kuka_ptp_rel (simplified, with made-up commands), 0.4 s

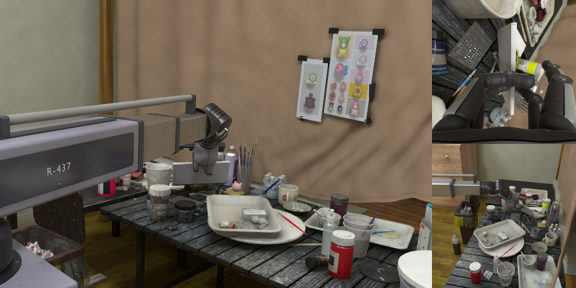R joints -15 120 120 32 -57 -48, 845 333 108, 41 57 -71, 42 57 71, 30, tips 18 28 99, 18 74 146, -18 15 147, -18 4 137. Torso joints 346. Camera -127 -582 455, 74 65 -20, 67 -74 5

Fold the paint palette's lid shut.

PTP_REL {A1 -0.06, A2 0.2, A3 0.2, A4 -0.34, A5 -0.16, A6 0.23}
GRIP(30.2)
SET_torso({t1 40.2})
